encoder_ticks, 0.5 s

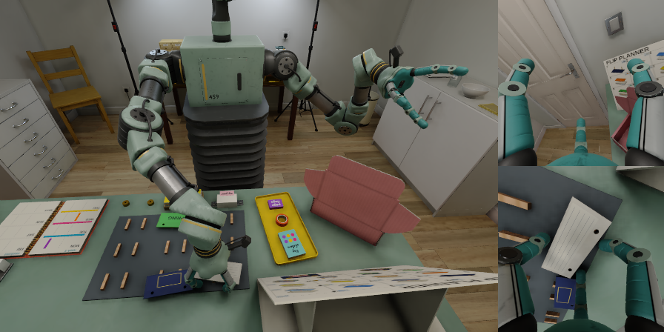R joints 87 4 -113 45 129 -84 78, 633 -67 19, 0 1 -100, 97 -26 0, 76, tips 0 -60 146, 34 20 147, -34 20 147. L joints 12 48 43 141 76 -97 144, 438 488 394, 98 17 -7, 17 -98 7, 142, tips 0 82 147, 71 -41 147, -71 -41 147. Torso joints 352. Base. Camera 914 -15 627, -76 10 -64, 12 99 1
3036,2095,760,2560,3520,1089,2940,76,0,-60,146,34,20,147,-34,20,147,2187,2600,2541,3652,2915,941,3683,142,0,82,147,71,-41,147,-71,-41,147,352,0,0,2048

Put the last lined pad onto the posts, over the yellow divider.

3037,2097,757,2568,3514,1094,2944,49,0,-51,146,27,16,147,-27,15,147,2186,2599,2541,3652,2915,942,3683,142,0,82,147,71,-41,147,-71,-41,147,352,0,0,2048
